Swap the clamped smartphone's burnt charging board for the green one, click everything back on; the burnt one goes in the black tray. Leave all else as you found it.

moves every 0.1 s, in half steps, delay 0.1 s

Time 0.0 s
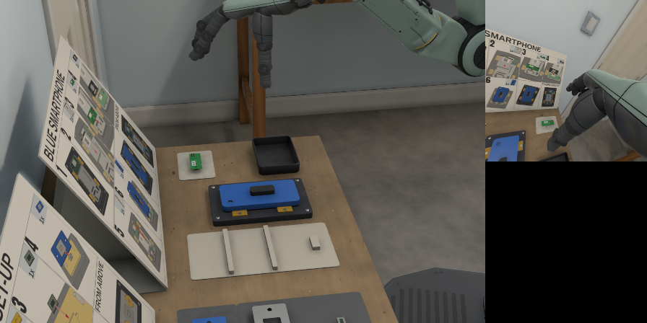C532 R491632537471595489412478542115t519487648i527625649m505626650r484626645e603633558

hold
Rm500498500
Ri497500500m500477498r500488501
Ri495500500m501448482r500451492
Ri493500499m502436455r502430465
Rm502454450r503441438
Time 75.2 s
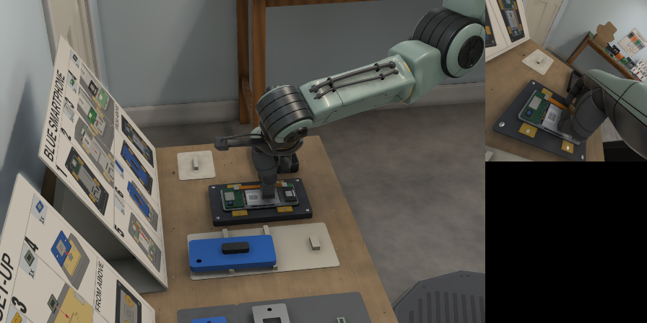C532 R506684516500600504497496600007t522538628i524575630m508553589r487548579e583620529

R499490480486490499500
R501496476483490499500
R500500479486490499500
R500500487490494501500
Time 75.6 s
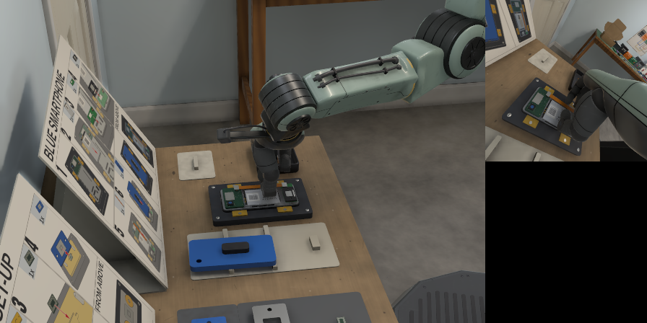C532 R506682512500600496491504600007t522538628i524575630m508553589r487548579e585621530

R500500494494498500500
hold
R500500500500500500500
hold
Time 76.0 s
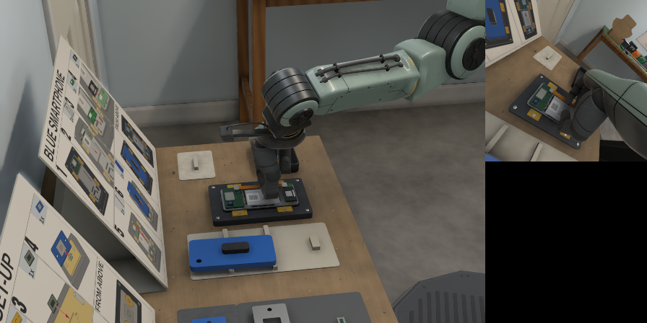C532 R506682510501600491488509599007t522538628i524575630m508553589r487548579e586622531

hold
R498504501
R497508500
R499510498
R500510500
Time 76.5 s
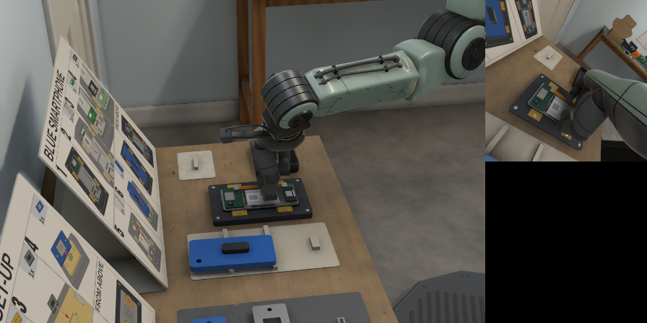C532 R505683510501600491488509599007t522538628i524575630m508553589r487548579e586621531

R501512502
R502516499
R502520499i499501502
R502522499
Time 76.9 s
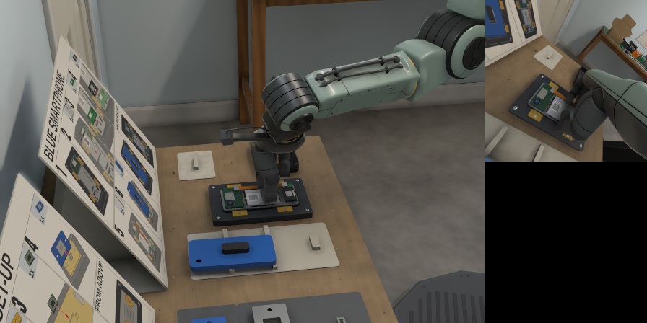C532 R505684511500600492489508599006t522538628i524573628m508553589r487548579e586621531

Ri499502504
hold
R500510497i499503505
R502502496i499504506
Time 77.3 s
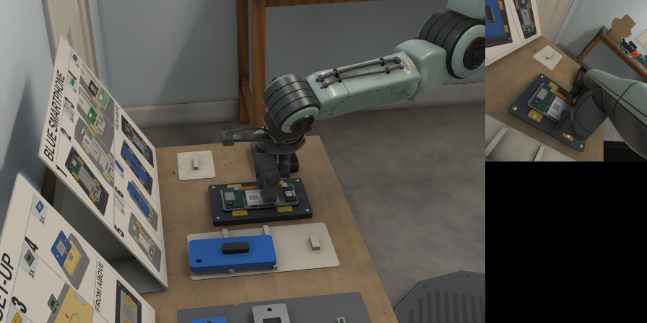C532 R505684511499600492489508599006t522538628i524573628m508553589r487548579e586621531

R500498497i499504505
R502494499
R501494502
R501498502
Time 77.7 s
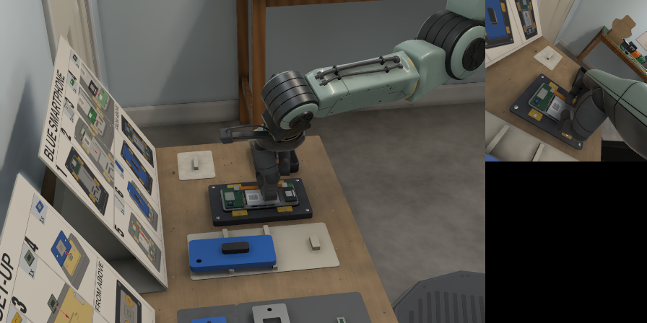C532 R505682510501600491488509599007t522538628i523576634m508553589r487548579e586622531

Ri500499498
Ri500498497
R500498500
R500488500t501496500i500503498
R499480498t500494500i499505499
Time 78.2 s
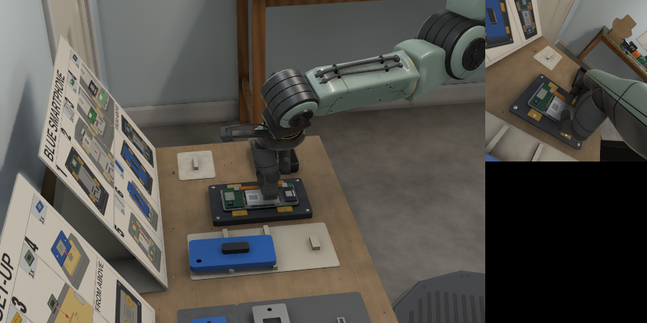C532 R506682510501600491488509599007t522538628i524575631m508553589r487548579e586622531

R496480485501500504500
R491486468502500509500
R482494445502500514500i500501500
R474498423501502520500
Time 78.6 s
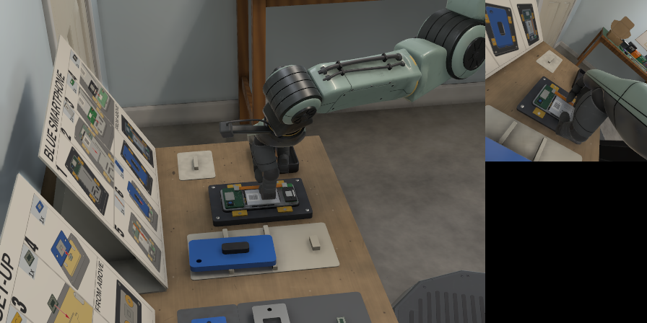C532 R504678505496600492488507599015t522532628i523580630m508553589r487548579e585621529

R471500410502502524500
R471500404504500526500
R472500408502500524500
R474500417501500523500
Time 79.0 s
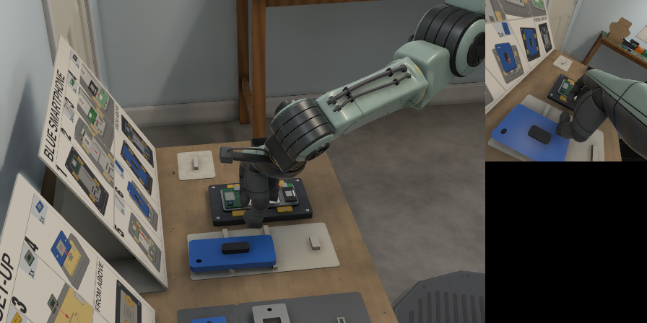C532 R496678486478598495488502599015t522532628i523580630m508553589r487548579e581614517

R480500436500500518500
R485498455500500513500
R491500474499500508500
R497504490
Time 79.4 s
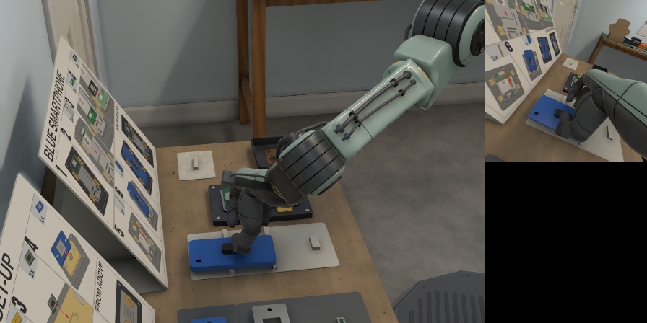C532 R491678473467594496488500599015t522532628i523580630m508553589r487548579e576604505

hold
hold
hold
hold
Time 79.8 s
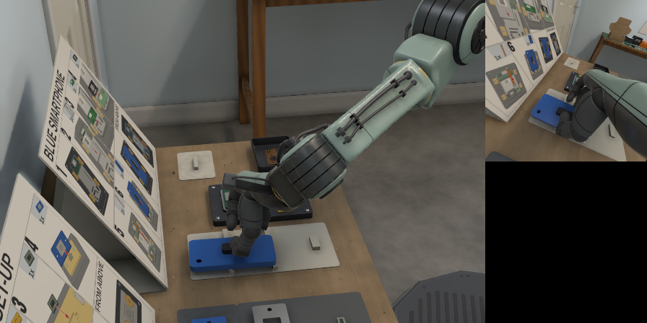C532 R491679472466594496488500599015t522532628i523580630m508553589r487548579e576603504

hold
R499502498500504500500
R499506498500506500500
R500512497
R502518499
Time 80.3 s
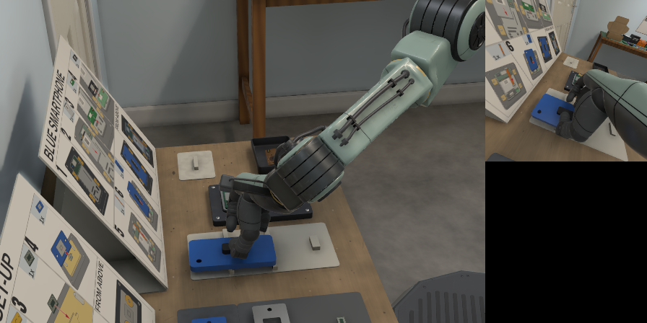C532 R491680472466594497491500600015t522532628i523580630m508553589r487548579e574600502

R500520500
R501520502
R500512500
R500508500
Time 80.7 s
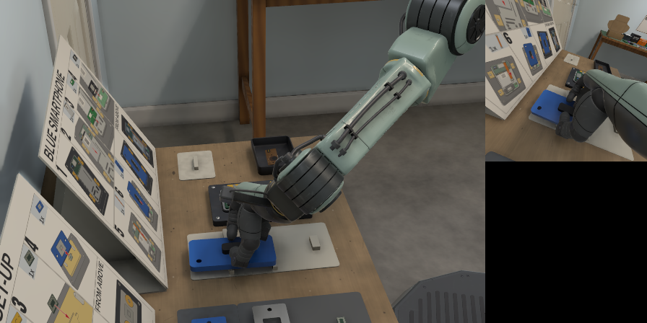C532 R491684472466594497491500600015t522532628i523580630m508553589r487548579e572597500

hold
hold
Rt500501501i500499500
Rt500504501i500495501
hold
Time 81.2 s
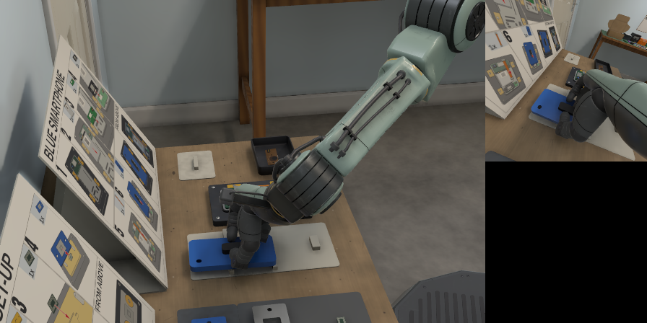C532 R491684472466594497491500600015t522532628i523580630m508553589r487548579e571595499

Rt500504500i500495500
Rt500503500i501495500
Ri501495500
Rt500502500i501495500
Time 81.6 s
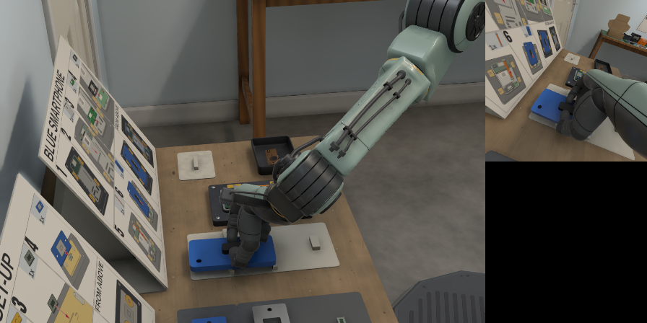C532 R491684472466594497491500600008t522536629i524574631m508553589r487548579e571595499

Rt500503500i500499500
Rt500500499i500497499
Rt500506497i501493496m500500497r500501498
Rt501511495i502488493m500500496r500500496
Rt501513495i502487493
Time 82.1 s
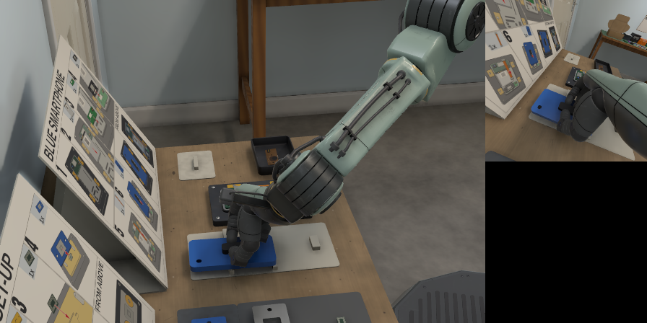C532 R491684472466594497491500600005t522538628i524571630m508553589r487548579e571595499

Rt502514494i503486493m500500496r500500497
R501498502t501512495i502487494m500500496r500500497
R501496502t501513494i503486493m500500496r500500497
R500490500t501509496i502490495m500500496r500501497
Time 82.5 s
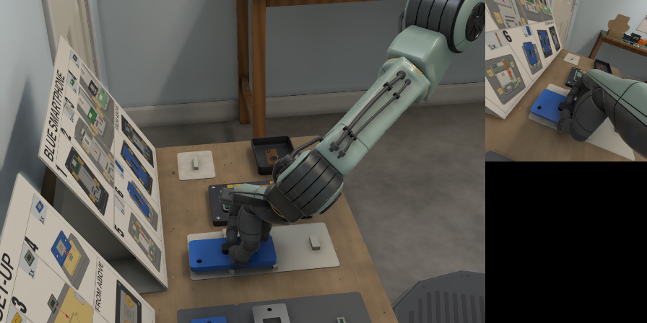C532 R491684472466594497491500600004t523538628i524570631m508553583r487548574e572596500

R500486500t500506498i501493497m500500496r500501497
R500484500t501505498r500501497
R500486500m500500497r500501497
R500492500m500501497
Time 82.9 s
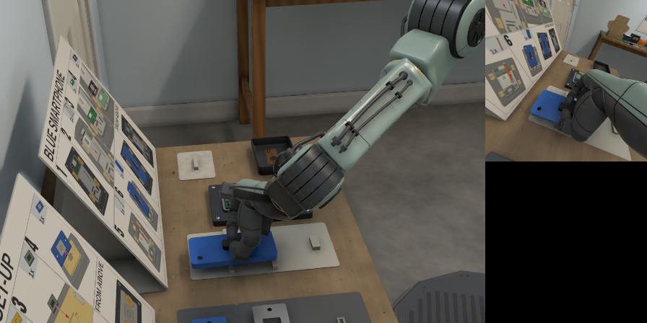C532 R491682472466594497491500600004t522538628i524570631m508553578r487549570e573599501

hold
Rr500502499
hold
R500498503
R500492503
